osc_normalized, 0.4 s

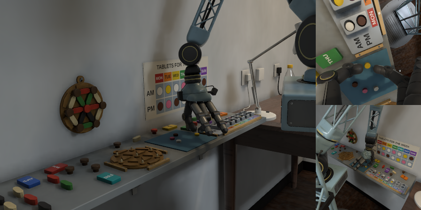R 458 -144 20, -11 10 -99, -71 68 15, 24, tips 0 -25 158, 30 124 157, 0 22 160, -30 125 157. Camera 169 947 340, 37 -91 -19, -93 -37 -4

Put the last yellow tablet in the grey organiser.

[0.001, -0.005, -0.047, 0.000, 0.000, 0.000, 0.67, 0.000, 0.000, 0.000, 0.000, 0.000, 0.000, 0.000, 0.000, 0.000, 0.000, 0.000, 0.000]
